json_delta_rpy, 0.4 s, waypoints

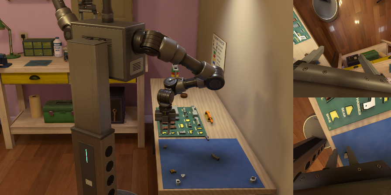R 145 -292 65, 0 0 -100, 49 -87 0, 30. L 366 429 578, 0 0 -100, 0 100 0, 110. Base. Camera -1204 -1049 863, 78 51 -36, 54 -84 0

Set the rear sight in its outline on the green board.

{"right": {"position": {"x": -49.3, "y": -27.1, "z": -17.3}, "rotation": {"roll": 0.0, "pitch": -0.1, "yaw": 0.3}}, "left": {"position": {"x": -0.2, "y": 0.1, "z": 0.0}, "rotation": {"roll": 0.1, "pitch": 0.0, "yaw": 0.0}}}
